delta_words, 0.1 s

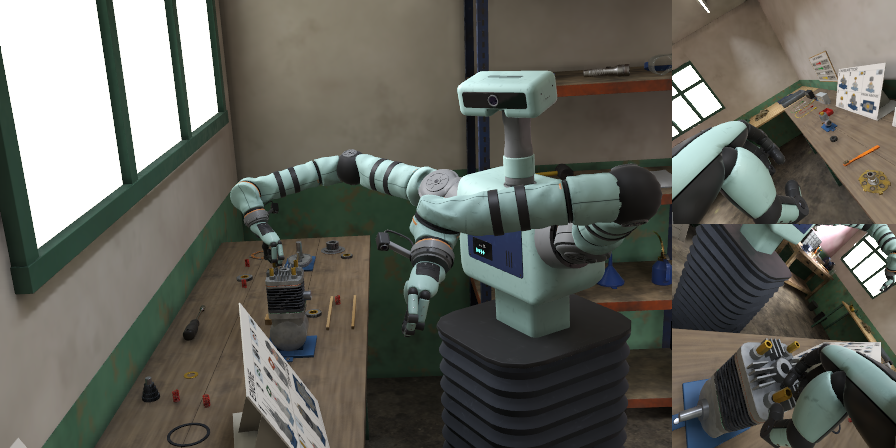R -206 663 1916, 0 100 0, 52 0 -86, 12, tips 14 23 91, 15 58 92, 5 36 60. L 69 473 1021, -31 91 -28, 0 30 95, 13, tips 14 -21 91, 14 -57 91, 6 -36 62. Base. Camera 886, -2 28 96, 100 7 0

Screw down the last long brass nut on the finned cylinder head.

R right 1 near 2 tipaway 1 ccw 27 open 1t500500500i500500500m500500502 L right 0 tipaway 0 open 1t500500500i500500500m500500500 B500500500
